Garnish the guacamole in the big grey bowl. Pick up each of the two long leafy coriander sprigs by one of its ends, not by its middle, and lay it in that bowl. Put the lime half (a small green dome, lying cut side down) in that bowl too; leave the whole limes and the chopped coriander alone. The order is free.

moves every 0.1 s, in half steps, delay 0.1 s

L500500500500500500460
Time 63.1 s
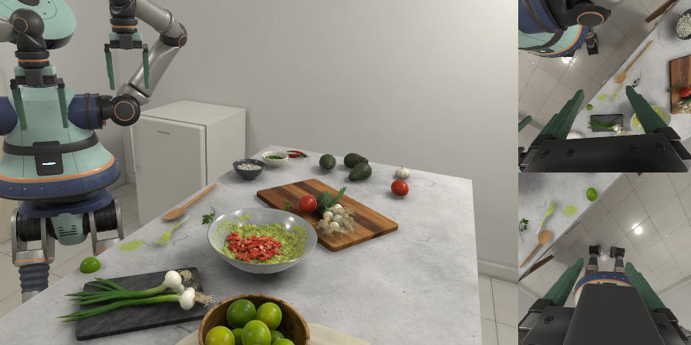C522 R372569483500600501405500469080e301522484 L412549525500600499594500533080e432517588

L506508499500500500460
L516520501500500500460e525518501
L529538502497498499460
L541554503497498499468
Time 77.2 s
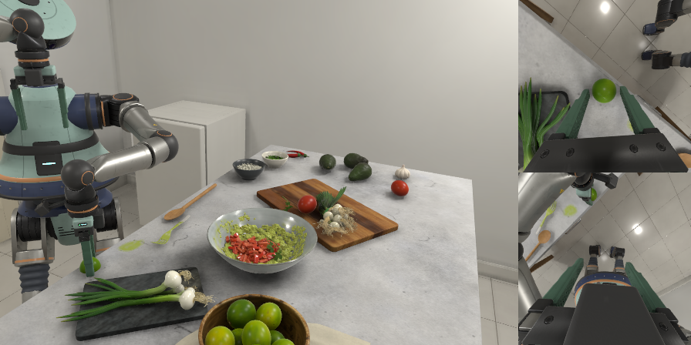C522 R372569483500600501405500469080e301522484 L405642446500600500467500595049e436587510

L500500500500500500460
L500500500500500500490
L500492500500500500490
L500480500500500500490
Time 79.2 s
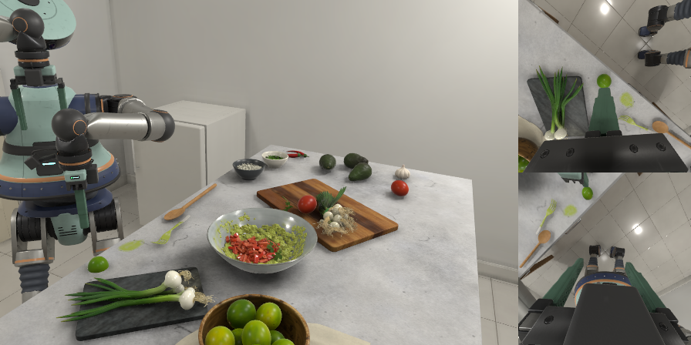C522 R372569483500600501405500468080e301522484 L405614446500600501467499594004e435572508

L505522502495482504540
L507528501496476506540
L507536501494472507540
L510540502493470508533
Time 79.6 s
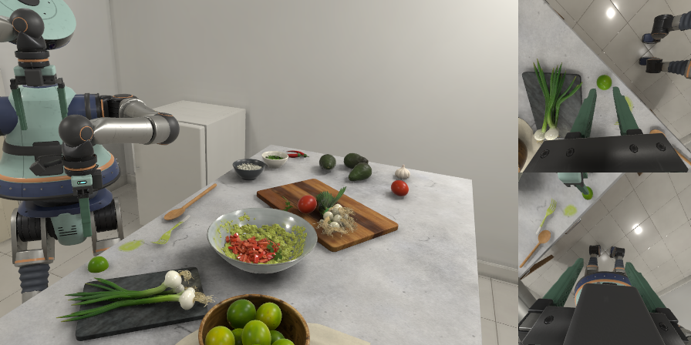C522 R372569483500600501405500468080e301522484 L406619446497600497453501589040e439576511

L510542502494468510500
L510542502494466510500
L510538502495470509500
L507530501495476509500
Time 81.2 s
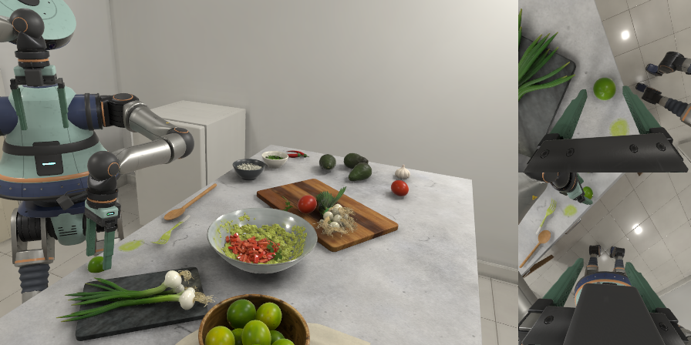C522 R372569483500600501405500468080e301522484 L409640446488599488425499566068e446588519

L500506500
hold
hold
L500500500500500500460
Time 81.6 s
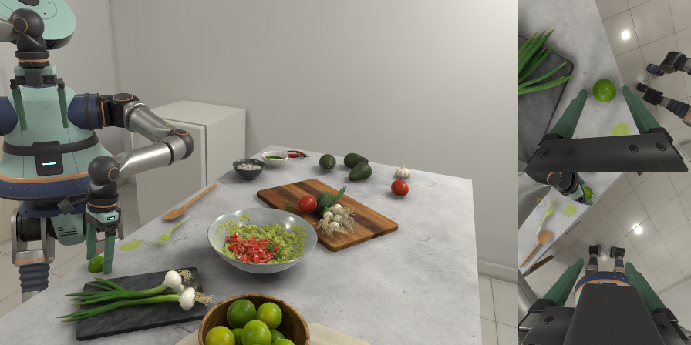C522 R372569483500600501405500468080e301522484 L409642446489599487425500566068e446588519

L500500500500500500460
L500500500500500500460
L500500500500500500460
L500500500500500500460
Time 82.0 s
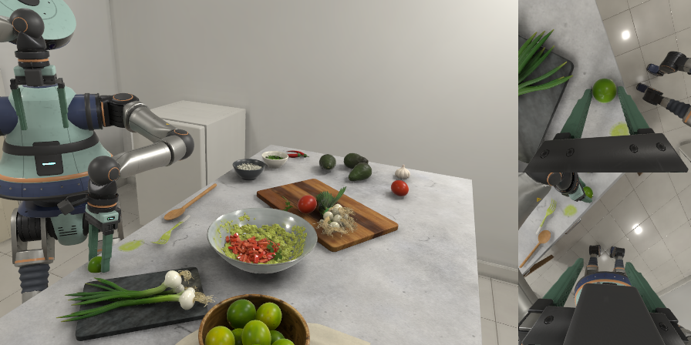C522 R372569483500600501405500469080e301522484 L409642446489599487425500566045e446588519

L500500500500500500490
L500498500500500500490
L500486500500500500490
L500470500500500500490
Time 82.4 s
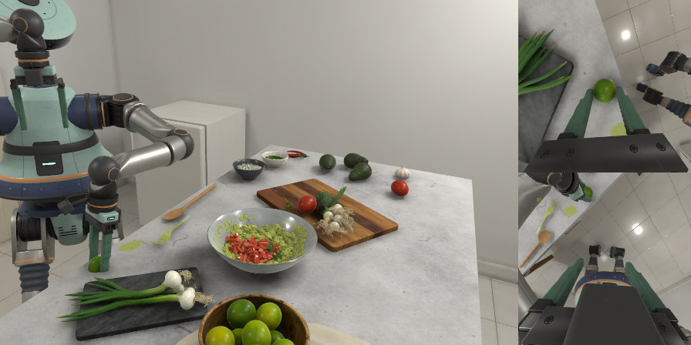C522 R372569483500600501405500469080e301522484 L409641446489599488425500566043e446588519

L502456499
L502442499
L500430500
L499426498
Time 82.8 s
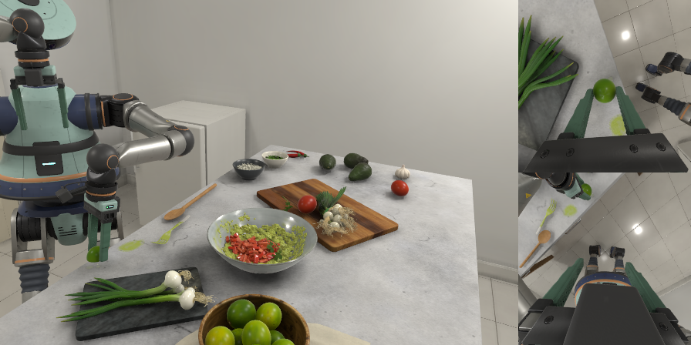C522 R372569483500600501405500469080e301522484 L410631446489599487425500566042e446582518

L499428498
L502438499
L500456500
L500472500
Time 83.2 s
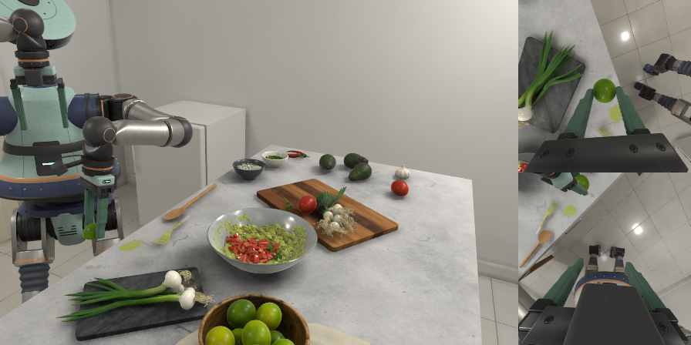C522 R372569483500600501405500469080e301522484 L410616446488599487425500566042e445576516

L500486500
hold
hold
L512500501500496500500
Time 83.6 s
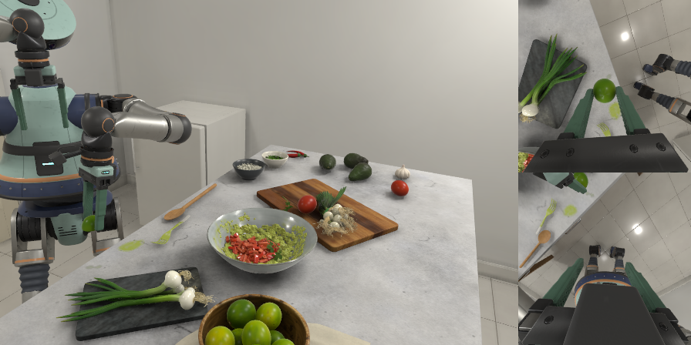C522 R372569483500600501405500468080e301522484 L410613446488599487425500566042e445575516

L526500503500490500500
L545500507502484499500
L560500509502480499500
L576500511502474499500
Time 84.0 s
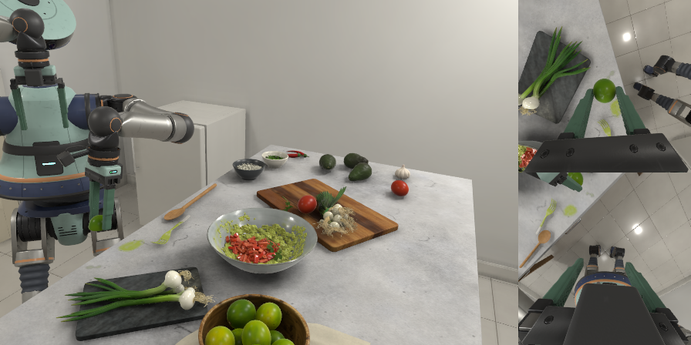C522 R372569483500600501405500468080e301522484 L417613447490599487419499559042e448575520

L590500513502468499500
L600502515501464497500
L603500516501464497500
L603500516501464497500
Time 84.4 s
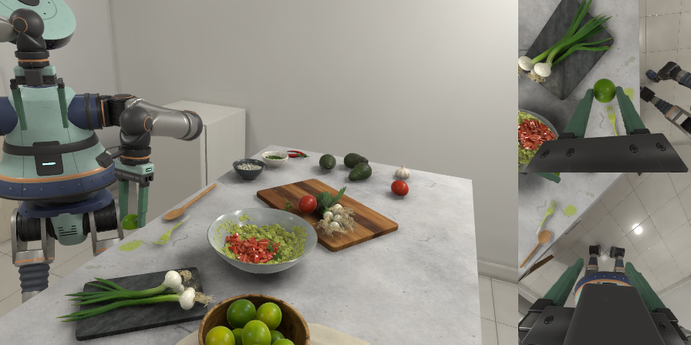C522 R372569483500600501405500469080e301522484 L437614450494599486407500538042e454575527

L604500515501462497500
L604500515499462498500
L604500515499464498500
L607500516499462498500
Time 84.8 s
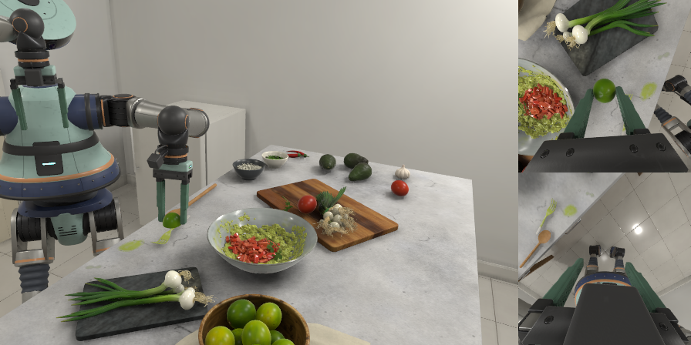C522 R372569483500600501405500469080e301522484 L459614454498599485401500510042e456574532

L603500517499462498500
L601500516497464499500
L597502514497466499500
L585508511499472498500
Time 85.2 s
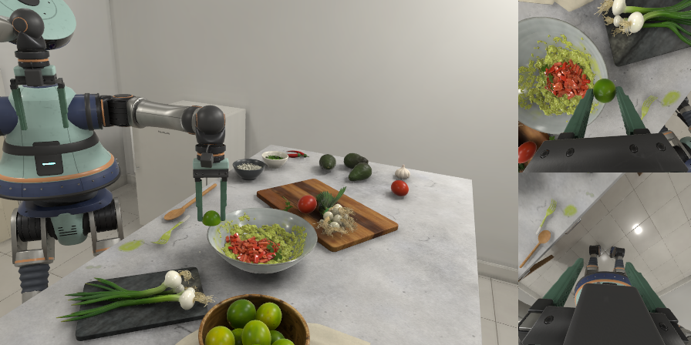C522 R372569483500600501405500469080e301522484 L482614458502599484402499482042e456573531

L566518509498478496500
L549534506498486496500
L534548506499492498500
L521552503
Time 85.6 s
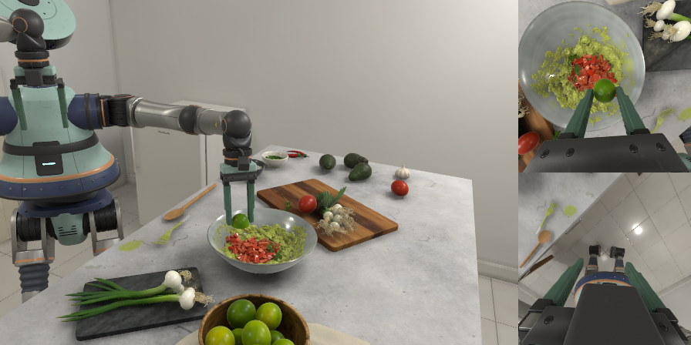C522 R372569483500600501405500468080e301522484 L495619460506599484405500468042e455574529

L514548502
L507534501
L503520501500500500517
L500508500
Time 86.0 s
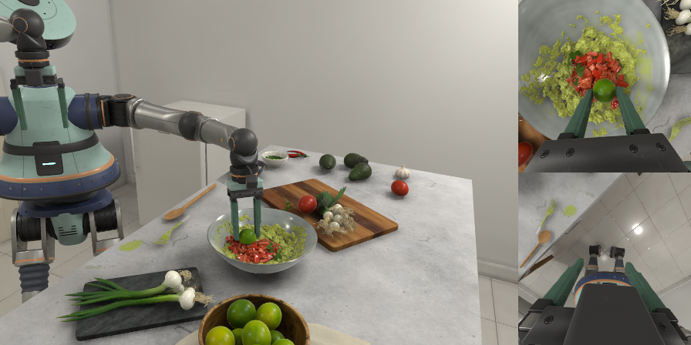C522 R372569483500600501405500468080e301522484 L498628460506598484405501468042e455577529

hold
L500500500
hold
hold
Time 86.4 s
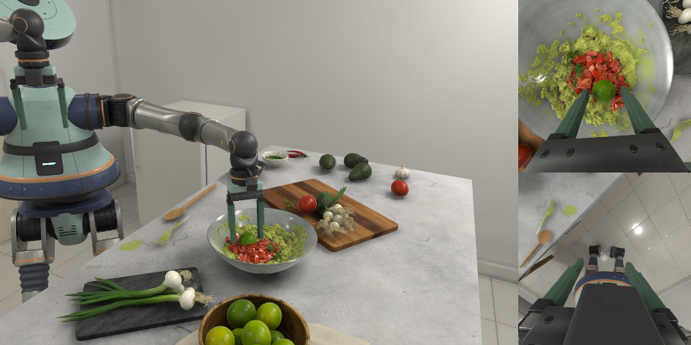C522 R372569483500600501405500469080e301522484 L498629460506598484405500468059e455577529

hold
hold
hold
hold
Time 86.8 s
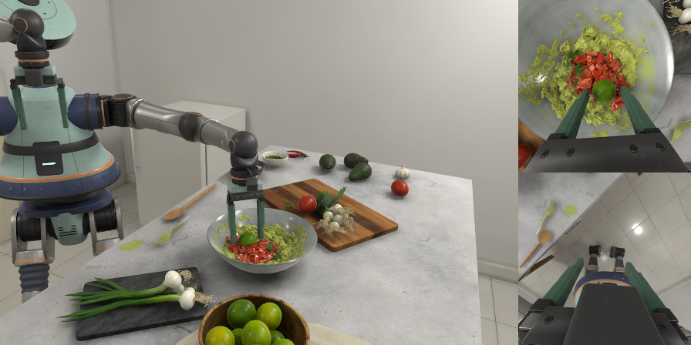C522 R372569483500600501405500469080e301522484 L498629460506598484405500468059e455577529

hold
L500484500
L501464502500500500466
L503444507
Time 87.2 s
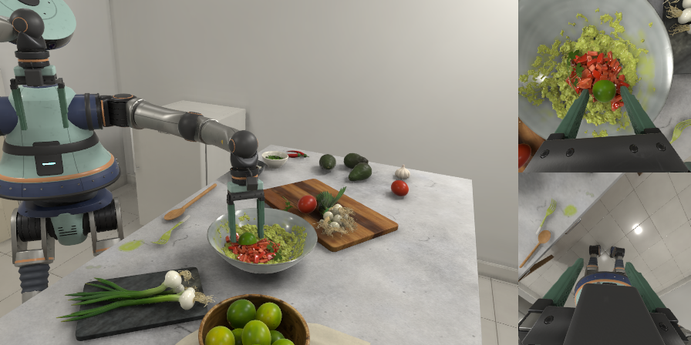C522 R372569483500600501405500469080e301522484 L498626460506598484405500468058e455576529

L508434521501500502500
L519444551504498503500
L531466578505496502500
L536486594506496504500
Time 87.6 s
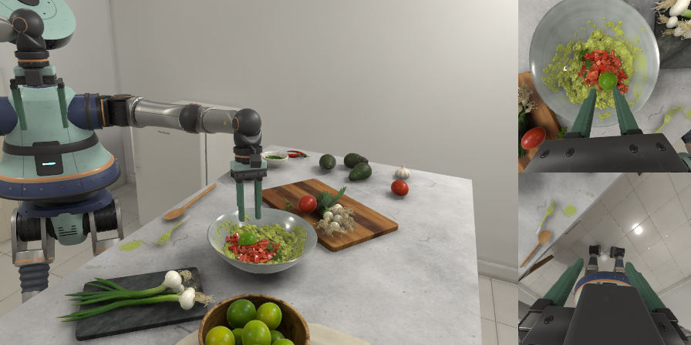C522 R372569483500600501405500468080e301522484 L501614468505599485406500467025e458571536

L535494598506496504500
L535498601506496504500
L534498599506496504500
L535498601508496503500
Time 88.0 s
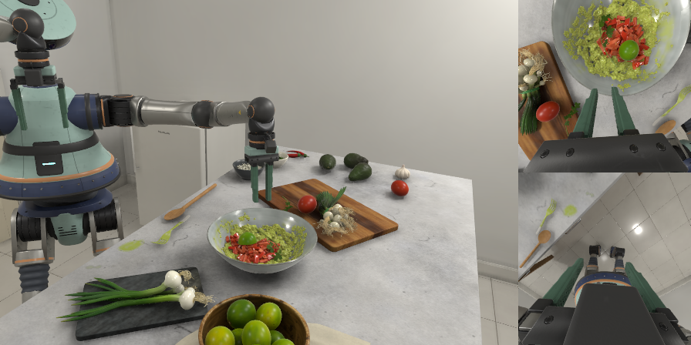C522 R372569483500600501405500469080e301522484 L508613489503599490407499464025e464572551

L535498598508496503500
L537498602508496503500
L537500602506496504500
L535504598505496502500
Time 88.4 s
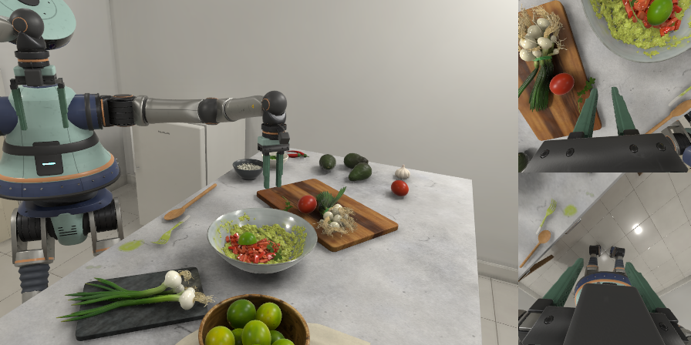C522 R372569483500600501405500469080e301522484 L516613511501600495408499461025e466573563

L535512596507496501500
L531534589507496501500
L526554578505498502500
L521566559
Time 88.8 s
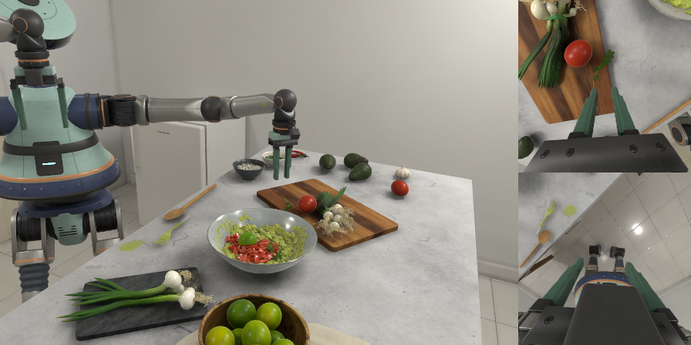C522 R372569483500600501405500469080e301522484 L523618532500600499409499458025e466574573

L514566538
L508554523500498500500
L504536514
L501516506500500500500
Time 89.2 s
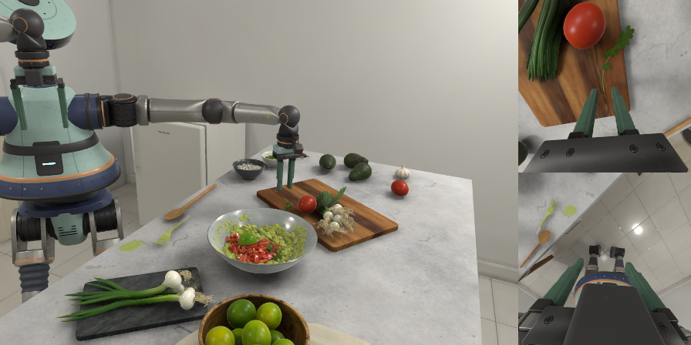C522 R372569483500600501405500468080e301522484 L526631539499600500409499458025e466577577

L501504502
hold
hold
L500510500
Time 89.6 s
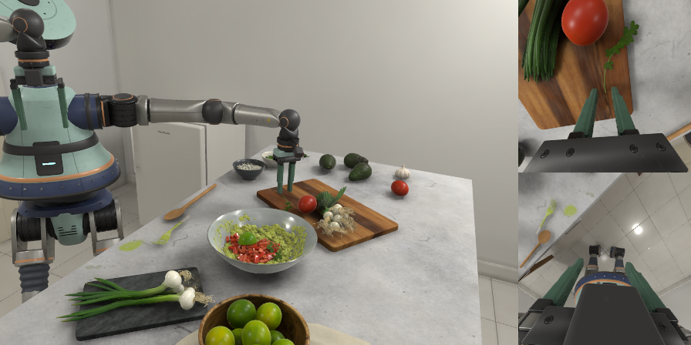C522 R372569483500600501405500469080e301522484 L526632540499600500409499458025e466577577

L498520501500502500493
L498524501
L500522500
L500516500
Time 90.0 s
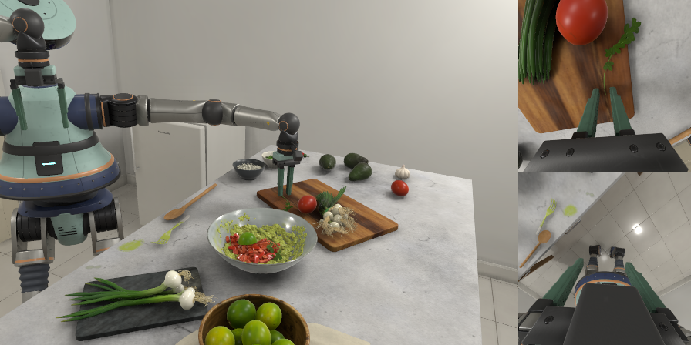C522 R372569483500600501405500469080e301522484 L526636540499600500409499459018e466578577

L500510500
hold
hold
L500502500500500500481
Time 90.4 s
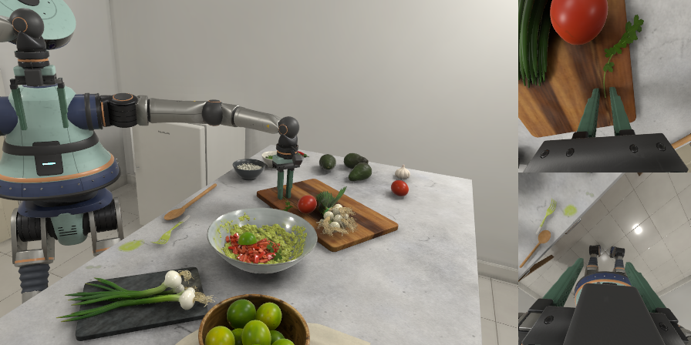C522 R372569483500600501405500469080e301522484 L526638540500600500409500459019e466578577

hold
hold
hold
L500500500
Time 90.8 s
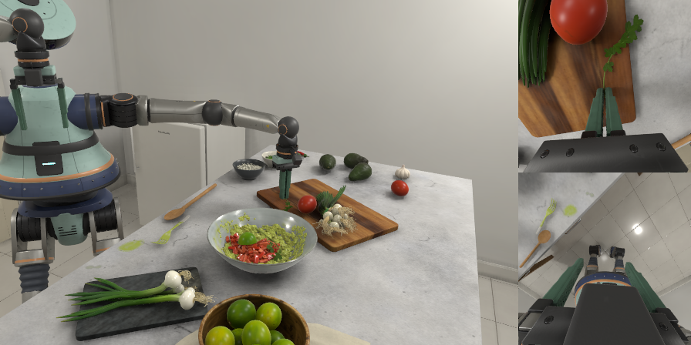C522 R372569483500600501405500468080e301522484 L526638540500600500409500459002e466578577

L500486500
L502466499
L502444499
L500430500502500499500
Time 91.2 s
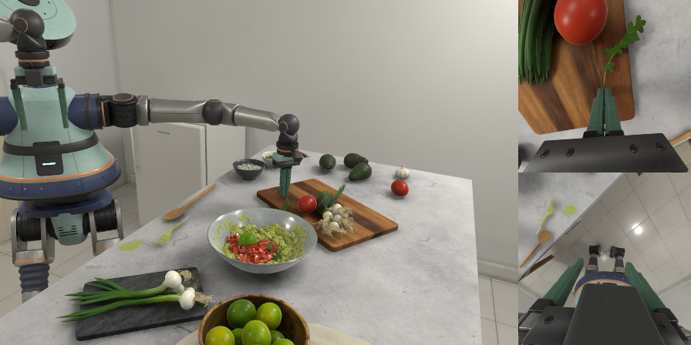C522 R372569483500600501405500469080e301522484 L526633540500600500409499459001e466577577

L500422500
L500426500
L499444498
L500462500
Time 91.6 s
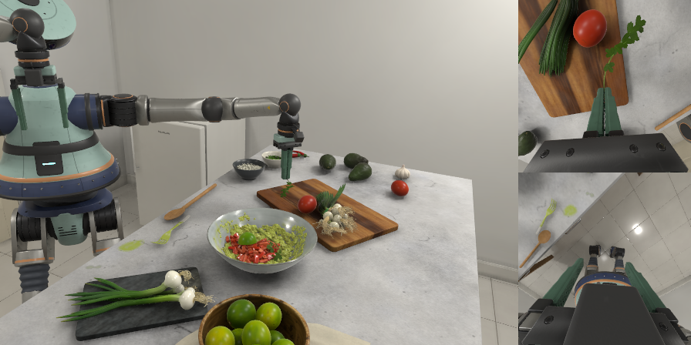C522 R372569483500600501405500469080e301522484 L526617540500600500409500459001e466574574

L502482499
hold
L500500500
hold
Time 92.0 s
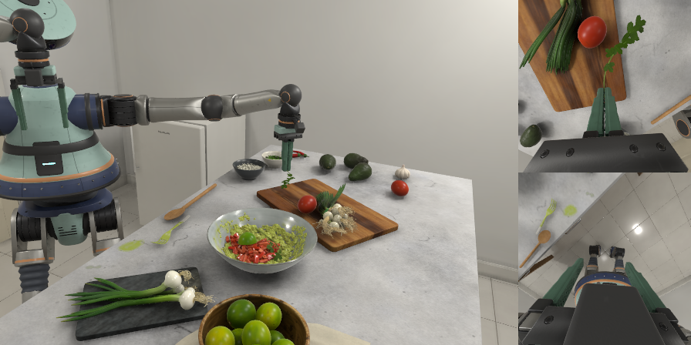C522 R372569483500600501405500468080e301522484 L526614540500600500409500459001e466573573

L499500498500498500500
L496500491499494498500
L492502479497490499500
L486502467497484499500
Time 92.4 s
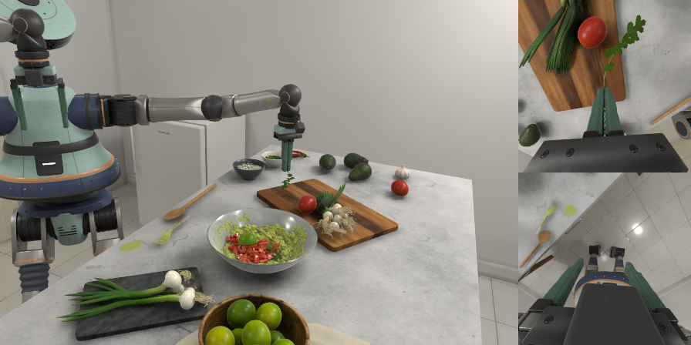C522 R372569483500600501405500468080e301522484 L525614538500600500410500456001e466573573

L482500453496476497500
L477500442496470497500
L474500435495466498500
L471500430494464496500e499496485
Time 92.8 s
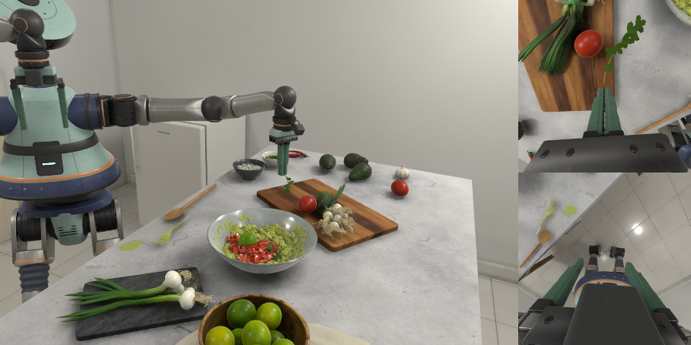C522 R372569483500600501405500469080e301522484 L521614528502600498420500439001e466574571

L472502431494464496500
L471500430493462499500
L473500429493462499500
L473500429493464499500
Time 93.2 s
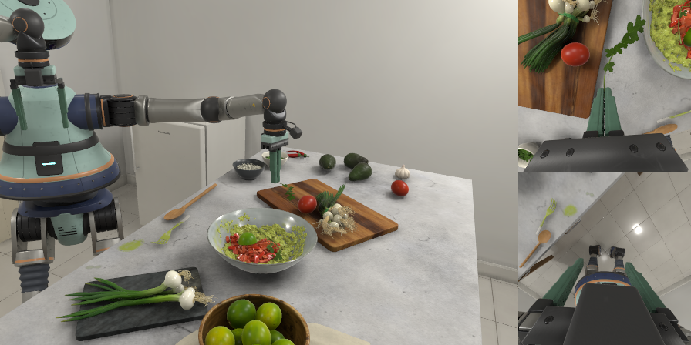C522 R372569483500600501405500469080e301522484 L515614512505600494440499420001e466574566

L471502430493464499500
L471502430493462499500
L473500429493462499500
L473500429492464497500
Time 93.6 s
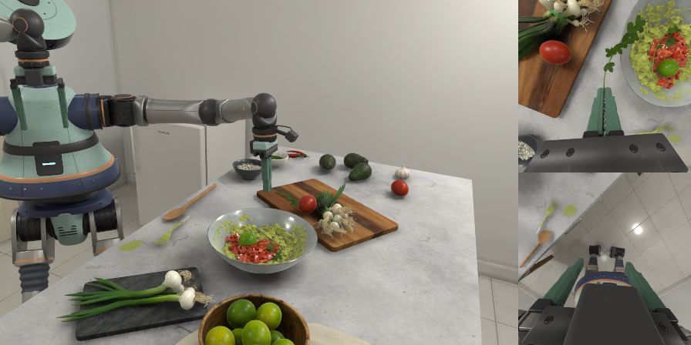C522 R372569483500600501405500469080e301522484 L509614497508599491465495407001e465574557

L472500431491464500500
L472500431491464500500
L474500431491462500500
L473502429491462500500
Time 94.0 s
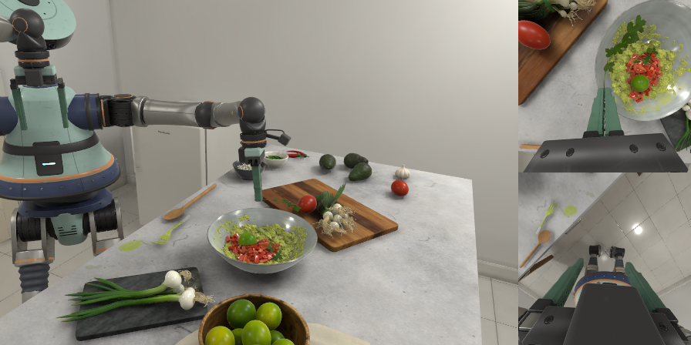C522 R372569483500600501405500468080e301522484 L503614482512599488491489401001e463574548

L471500430491464500500
L471500430489464501500
L471500430489464501500
L474502431490466502500
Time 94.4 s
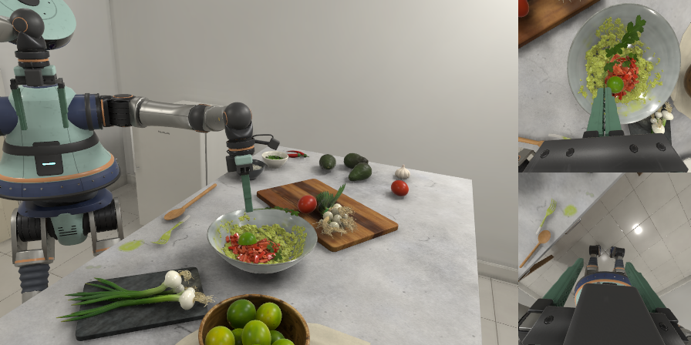C522 R372569483500600501405500469080e301522484 L497614466515598485519482403001e459574536

L476508436492468502500
L480522448494476501500
L483536459496486500500
L489546472496492500500
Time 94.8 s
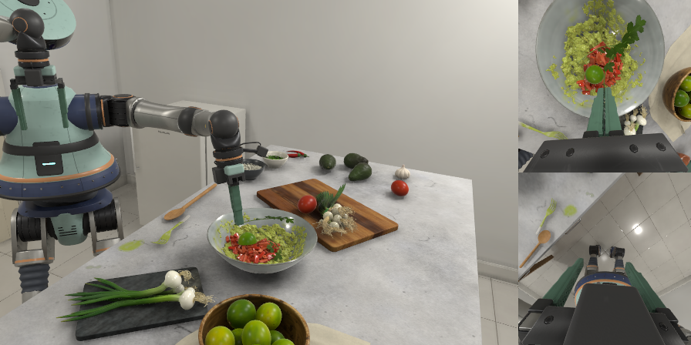C522 R372569483500600501405500468080e301522484 L492617453517597483539478410001e453575527

L493546481
L496534491500500500500
L498520496500502500521
hold
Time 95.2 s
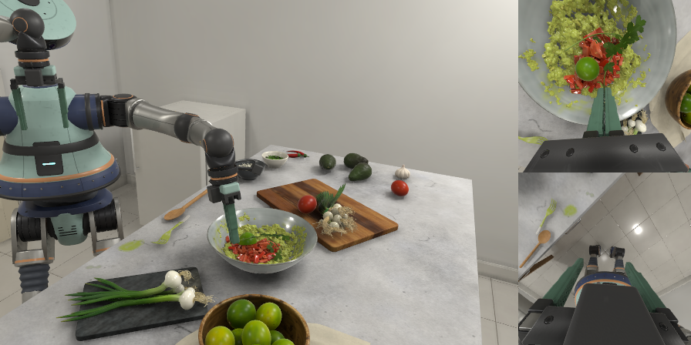C522 R372569483500600501405500468080e301522484 L491625450518597483541477412001e452578525

L500502500500500500500
hold
hold
hold
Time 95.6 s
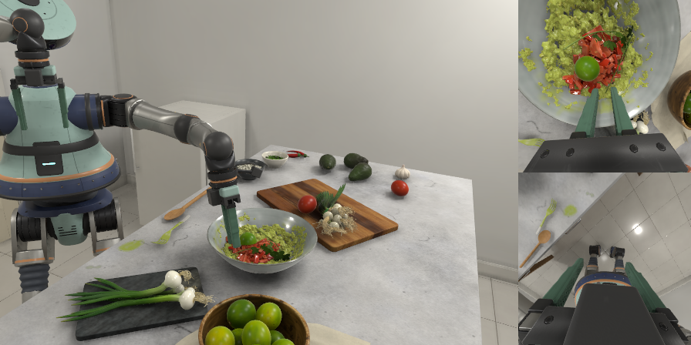C522 R372569483500600501405500469080e301522484 L490626450518597483540477412022e452578525

hold
hold
hold
hold
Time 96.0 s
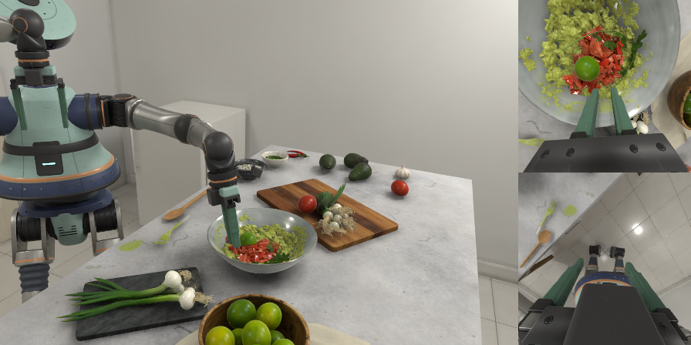C522 R372569483500600501405500469080e301522484 L491626450518597483540477412022e452578525

hold
hold
hold
hold
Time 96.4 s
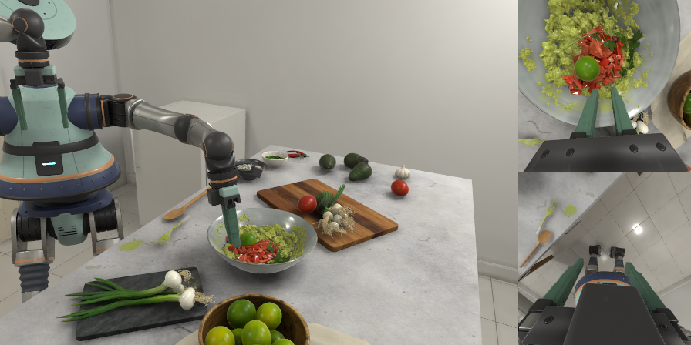C522 R372569483500600501405500469080e301522484 L491626450518597483540477412022e452578525

hold
hold
hold
hold
